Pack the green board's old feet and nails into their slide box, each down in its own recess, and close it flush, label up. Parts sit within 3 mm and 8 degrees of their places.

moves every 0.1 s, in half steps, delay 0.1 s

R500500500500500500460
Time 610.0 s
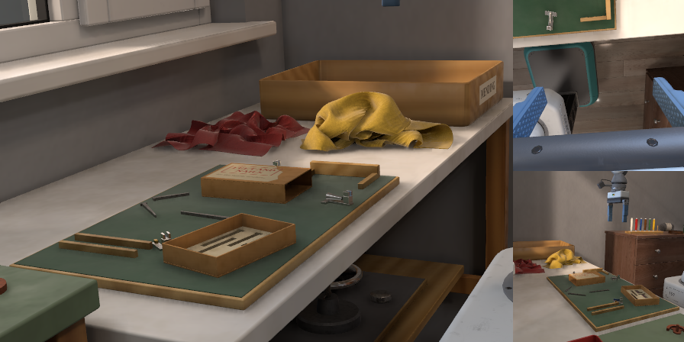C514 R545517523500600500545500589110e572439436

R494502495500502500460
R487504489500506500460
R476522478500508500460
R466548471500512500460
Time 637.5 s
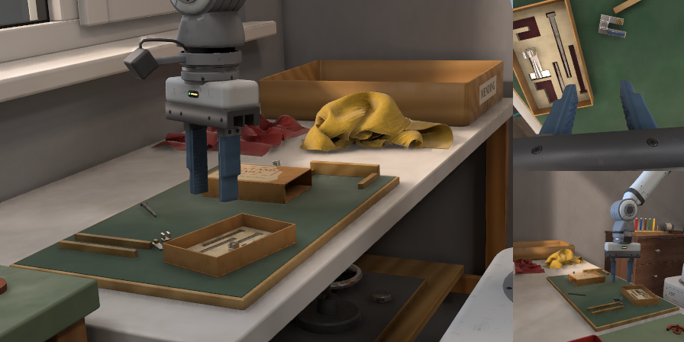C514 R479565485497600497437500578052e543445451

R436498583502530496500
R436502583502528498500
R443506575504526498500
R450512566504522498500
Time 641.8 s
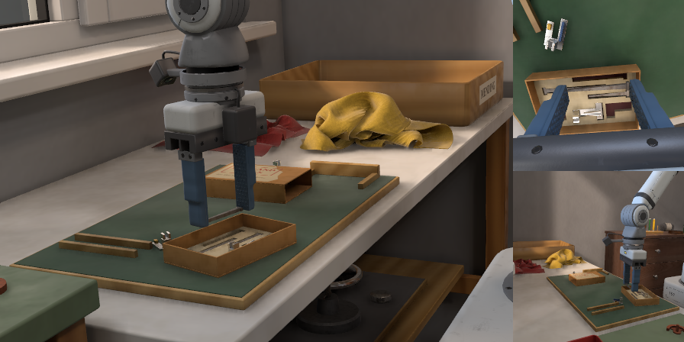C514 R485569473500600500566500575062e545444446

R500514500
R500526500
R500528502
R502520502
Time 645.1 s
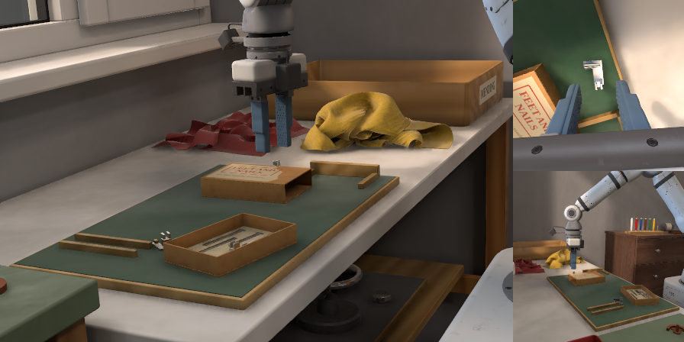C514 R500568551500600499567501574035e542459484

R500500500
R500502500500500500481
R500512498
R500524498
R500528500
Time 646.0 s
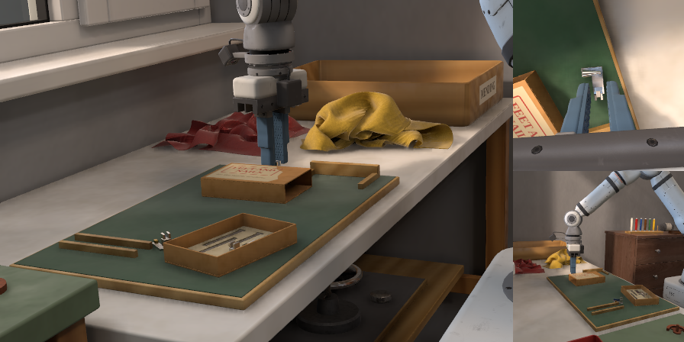C514 R500574550500600500566500575016e540460486

hold
R500500500500500500491
hold
hold
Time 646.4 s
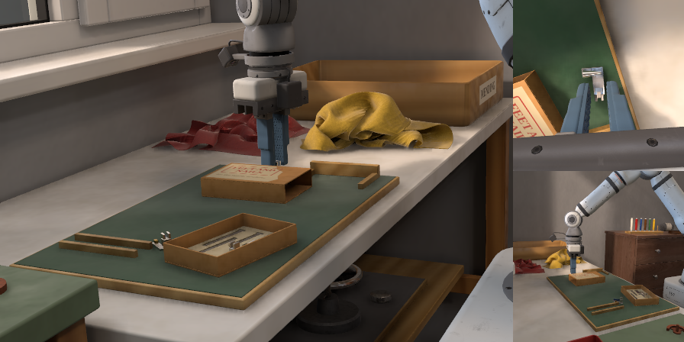C514 R500574550500600500566500575016e540461486

hold
hold
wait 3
R500470500
R500442496500498500500
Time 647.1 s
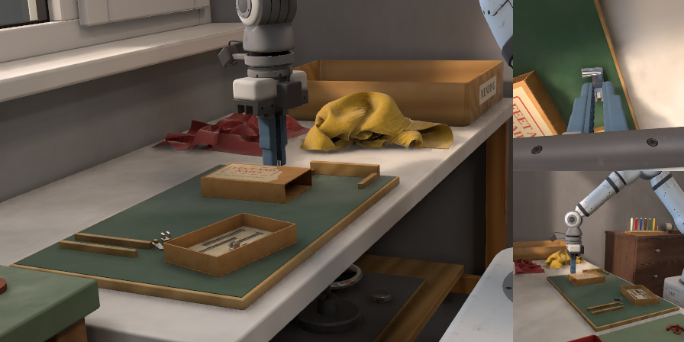C514 R500574550500600500566500575008e541460486

R500442478500488500500
R498462456500476500500
R496476431500460500500
R498480409500448500500
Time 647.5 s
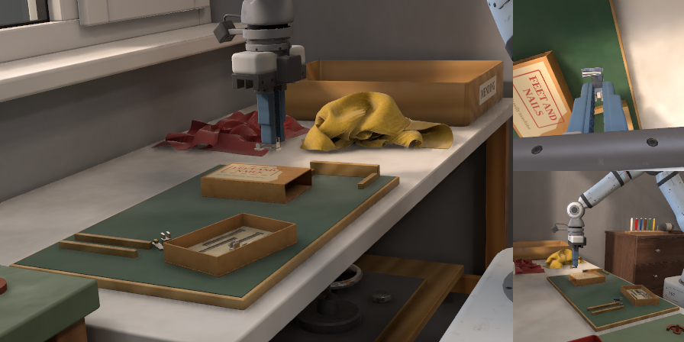C514 R500564544500600500557500582008e544454477

R497484395500440500500
R496490389500436500500
R496494385500434500500
R496496385498434500500
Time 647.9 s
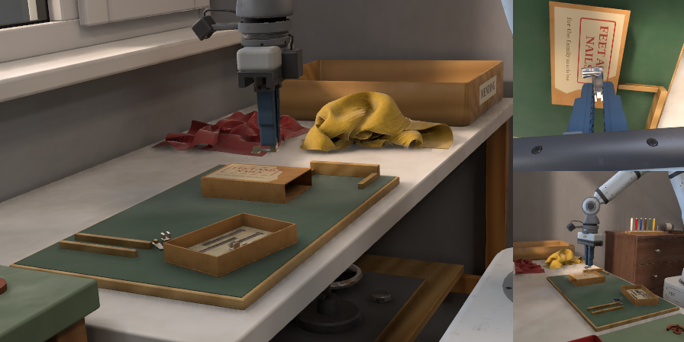C514 R499561522500600501515499599008e548446462

R496500385498434500500
R496504385500434500500
R496506385500434500500
R496510387498434500500
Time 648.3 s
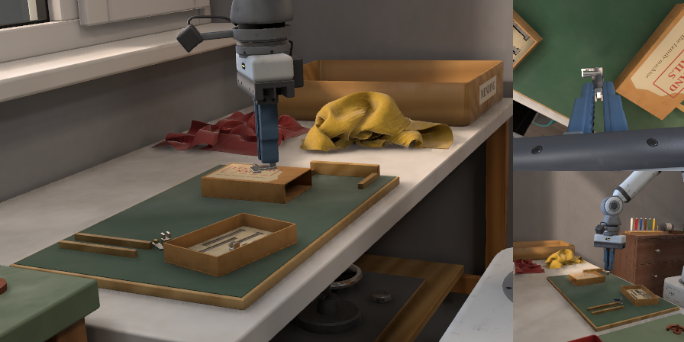C514 R498561494500600501461499592008e554442449

R497514397498440500500
R496518411498448500500
R498520432498460500500
R498524454498472500500
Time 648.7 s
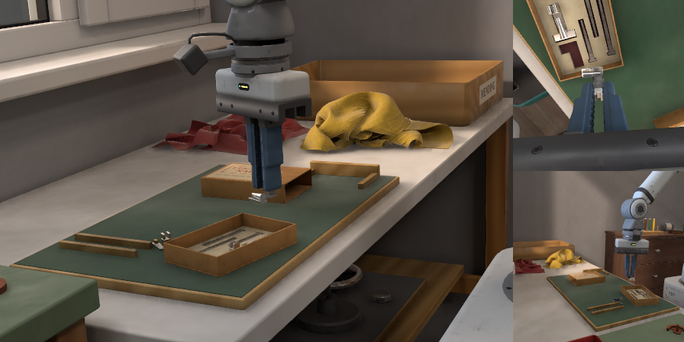C514 R497564477500600500431500572008e556441443

R498516476500486500500
hold
hold
hold
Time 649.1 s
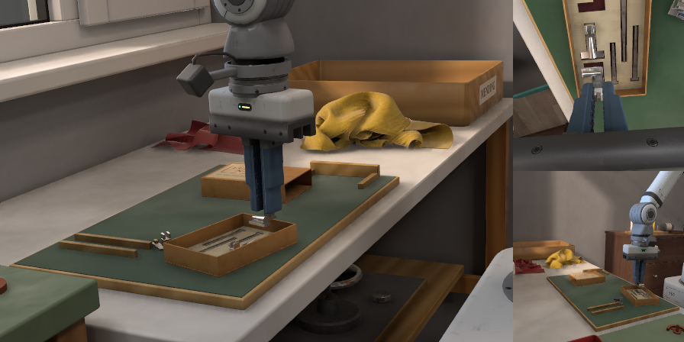C514 R497567472500600500425500566008e555441443

hold
R502514502
R504526504
R502528504
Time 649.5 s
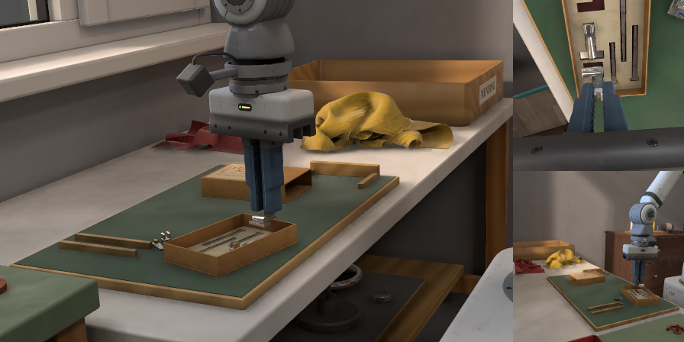C514 R497569472500600500425500566008e553442444

R502520502
R502512500
R500506500
R500502500
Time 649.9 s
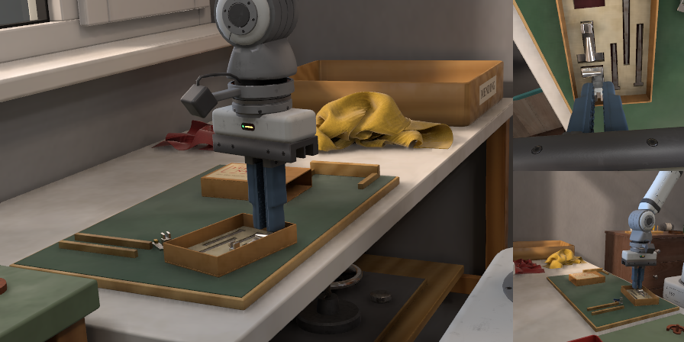C514 R498573473500600500425500566008e550442445

hold
hold
R500502500
R500504500
hold
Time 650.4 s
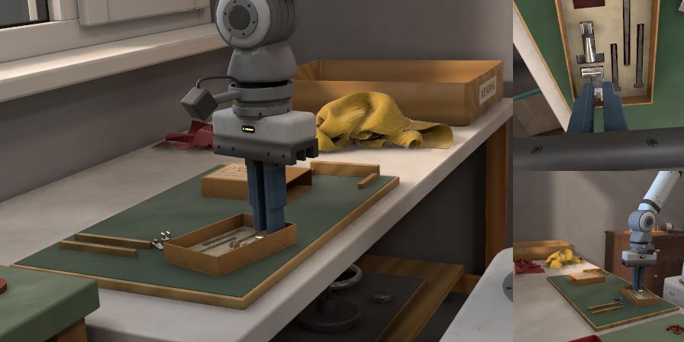C514 R498574473500600500425500566008e550442446

R500500500500500500504
hold
R500496500
R500482500
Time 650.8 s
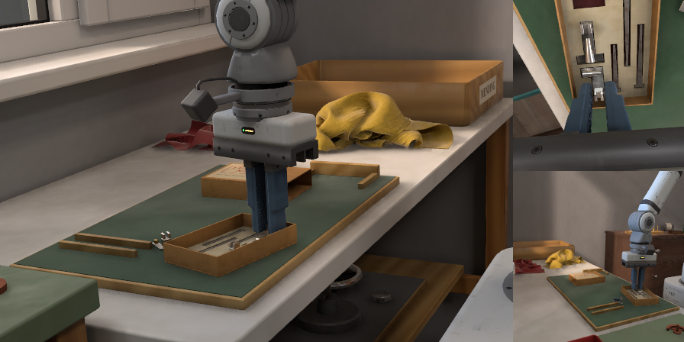C514 R498574473500600500425500566012e550442446

R498468500500502500523
R480466500500508500500
R458476500500516500500
R432486500500524500500
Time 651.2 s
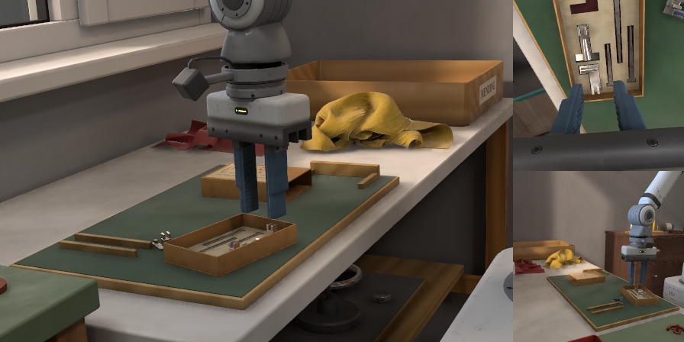C514 R493567473500600500429500570035e552442444

R418490501500530500500
R412496500500532500500
R418502501500532500500
R436508500500526502500
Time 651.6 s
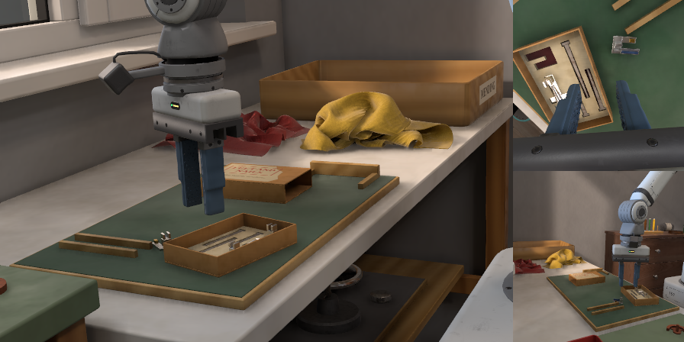C514 R476567473501600501446500584035e540446447

R456510502500518502500
R478508500
hold
R500500500
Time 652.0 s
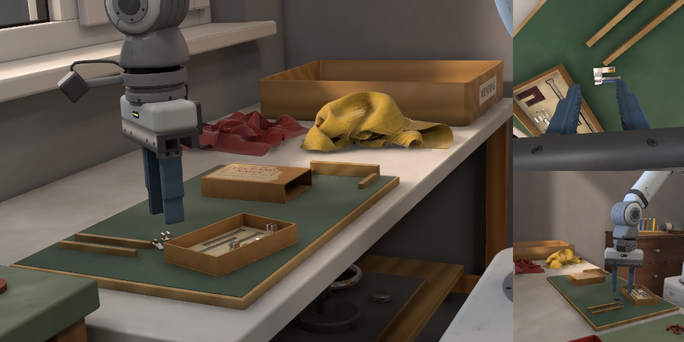C514 R470568473500600500453500589035e535448448

hold
R500502500500500500480
R498510498500502500500
R496520498500504500500
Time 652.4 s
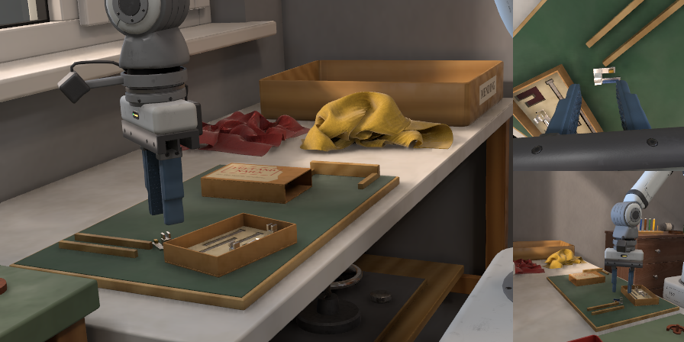C514 R469569473500600500454499589029e534448448

R496524498500504500500
R500524500
R500514500
R500506500
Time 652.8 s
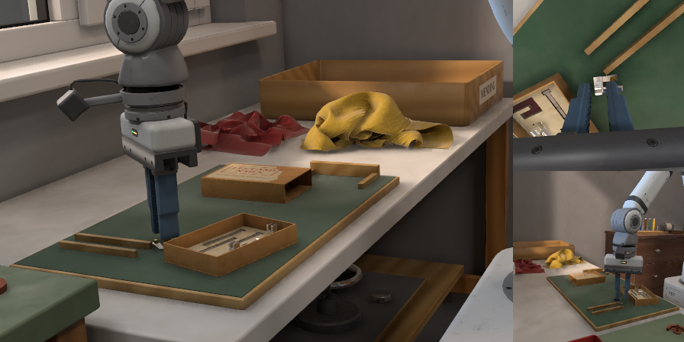C514 R469574473500600500455500590015e531449449

R500502500
R500500500500500500492
hold
hold
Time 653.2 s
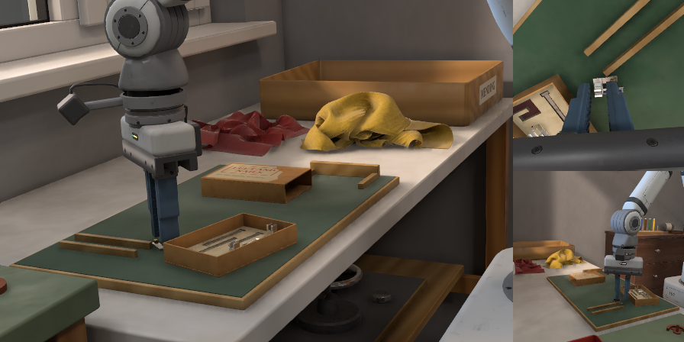C514 R469574473500600500455500590008e531449449

hold
hold
hold
R500470500
R502444500500504500500
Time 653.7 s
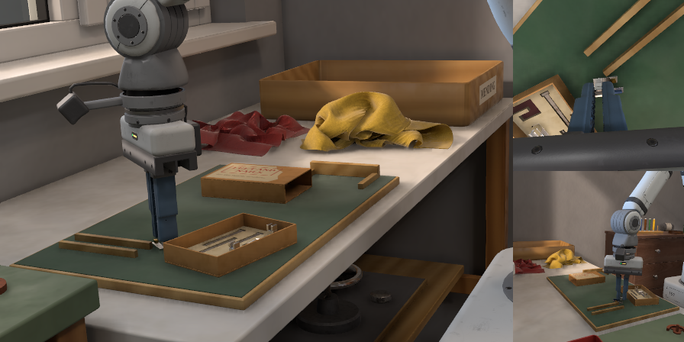C514 R469570473500600500456499590007e533449449

R504452496500518500500
R507480493498538500500
R509494489498560500500
R513494485500578500500
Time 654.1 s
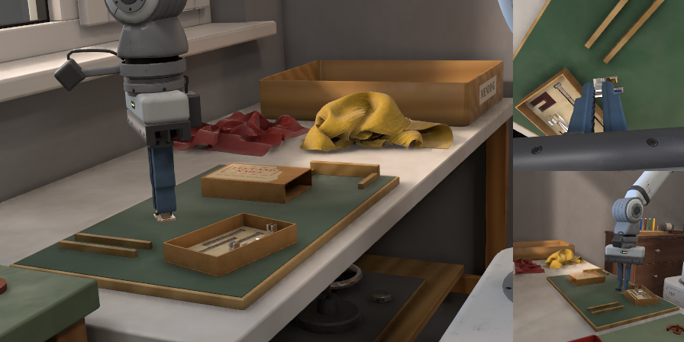C514 R470565471500600500480500598007e537446447

R516496481500590500500
R514498481500596500500
R516498481500600498500
R518498481500602498500
